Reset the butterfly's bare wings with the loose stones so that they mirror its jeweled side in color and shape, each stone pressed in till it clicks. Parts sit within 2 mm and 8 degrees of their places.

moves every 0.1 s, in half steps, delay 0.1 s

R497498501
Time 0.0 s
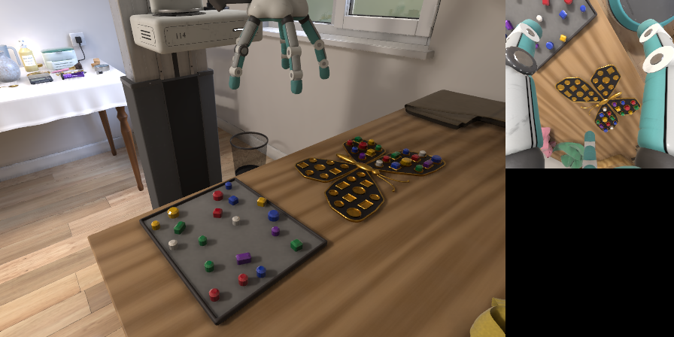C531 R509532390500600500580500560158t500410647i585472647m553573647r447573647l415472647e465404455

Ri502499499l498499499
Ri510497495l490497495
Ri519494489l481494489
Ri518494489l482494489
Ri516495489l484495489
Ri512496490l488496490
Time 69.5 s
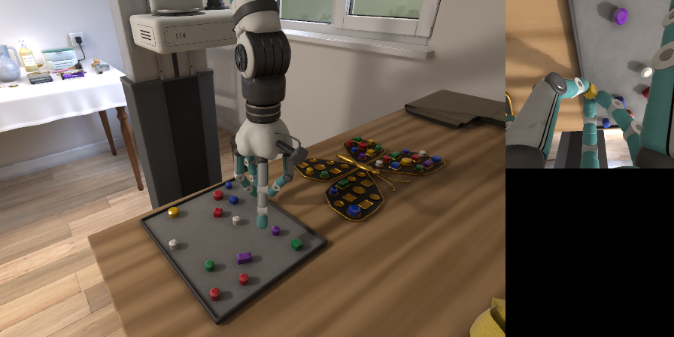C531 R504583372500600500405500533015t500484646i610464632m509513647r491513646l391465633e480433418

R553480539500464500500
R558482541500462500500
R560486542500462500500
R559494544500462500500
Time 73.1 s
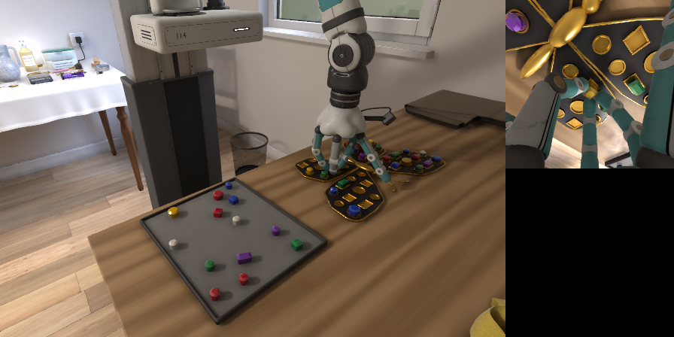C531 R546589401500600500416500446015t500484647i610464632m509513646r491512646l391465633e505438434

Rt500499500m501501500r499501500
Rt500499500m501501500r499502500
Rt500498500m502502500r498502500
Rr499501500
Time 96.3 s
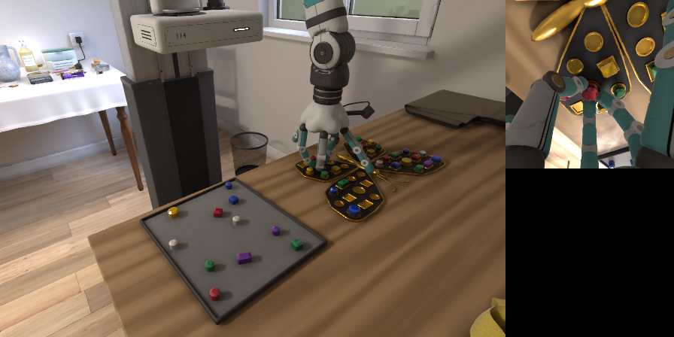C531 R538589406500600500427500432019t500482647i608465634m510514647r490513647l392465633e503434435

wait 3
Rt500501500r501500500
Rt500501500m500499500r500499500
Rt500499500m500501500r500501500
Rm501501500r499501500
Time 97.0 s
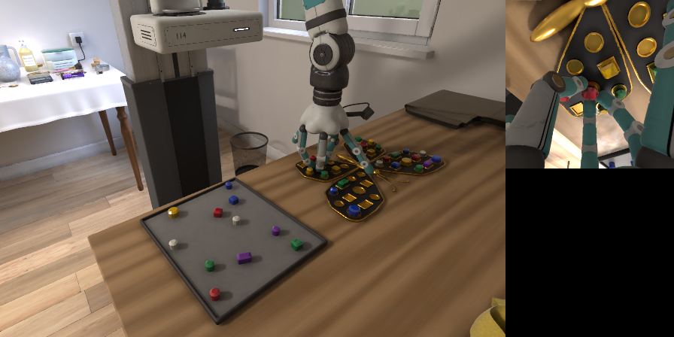C531 R538589406500600500427500432020t500481647i608465634m511515647r489514647l392465633e503435435

Rt500498500m501501500
Rm501502500r499501500
Rt500497500m502503500r498503500
Ri503499498l497499498
Ri504499497l496499497
Ri504499497l496499497
R498492499
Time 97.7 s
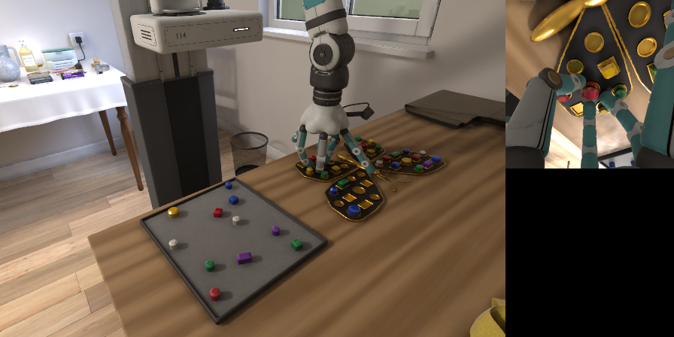C531 R538589406500600500427500432027t500478647i611464631m513518647r487517647l389464631e503435435

R498480499i501500499
R497474501t500504500i501500499m497496500r503496500l499500499
R499476502t500506500m496495500r504495500
R500482500m496495499r504495499
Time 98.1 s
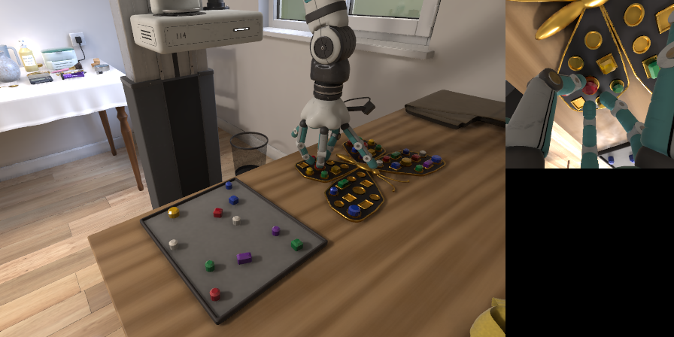C531 R538585406500600500427500432025t500480647i612464630m512517647r488516647l388464629e502433436

R500492500t500506500m496494499r504494499
Rt500506499m496495499r504495499
R497502501t500506500m497496500r503496500
Rt500505500m497496500r503496500
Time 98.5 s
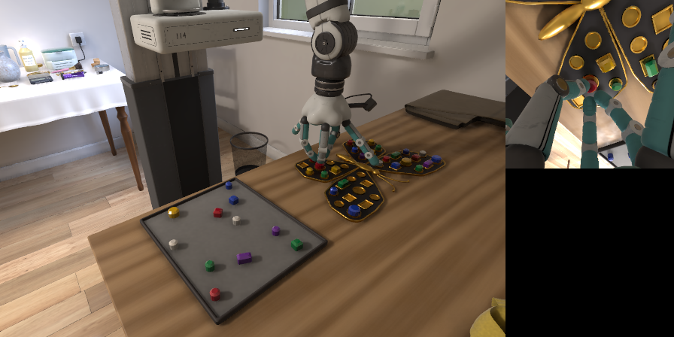C531 R538584406500600500427500432009t500487647i612464629m507510647r493510647l387464629e501431437

Rt500505500m497496500r504496500
R498502499t500505500m496495501r505494502
R498506499t500505499m495494501
R497512501t500508496i499500501m493493495r507493494l502500502
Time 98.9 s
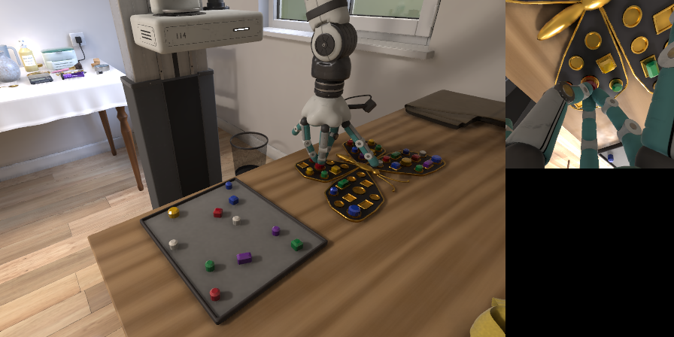C531 R538585406500600500427500432002t500493647i612464629m507507649r493507651l387464629e501432436

R497516501t500517489i495501504m487485487r514484487l505501504
R497524501t500520486i494502505m485483485r515482485l506502505
R501528503t500512493i494502505m489489492r512487492l506502505
R503528503t500504497i494502505m493494496r508493496l506502505
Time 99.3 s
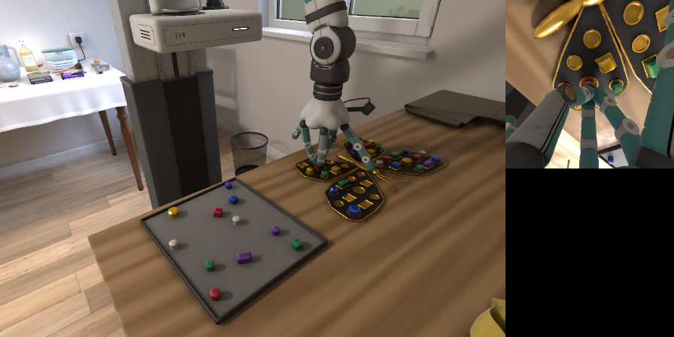C531 R538586405499600500427499432000t500497645i608465633m506505648r494505650l392465633e502433436

R502526505t500500499i494502505m495497498r506496498l506502505
Rt500503498i494502504m494494496r507494496l506502504
Rt500505498i497501502m493493495r508493495
Rt500507497i500501500m492492494r508492494l501500500
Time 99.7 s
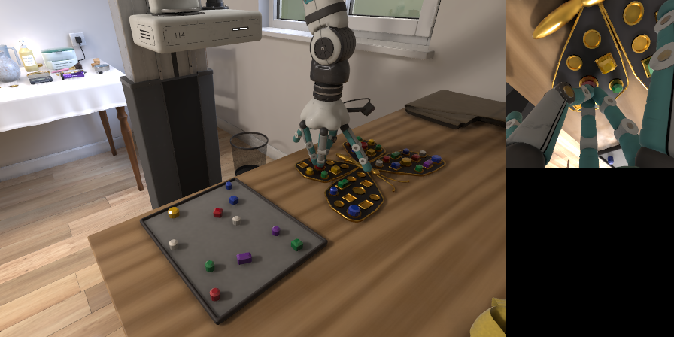C531 R538586406499600500427499432000t500496645i601467639m506506649r494505650l399467638e502434435

R503514503t500504498i503499498m493494495r507494495l498499499
R501494503t500495500i506498495m499501497r501502498l493498496
R492472499t500485501i510497492m505509497r495510497l490497492
R473458488501498498500t500485502i510497492m507513500r496508496l491497492
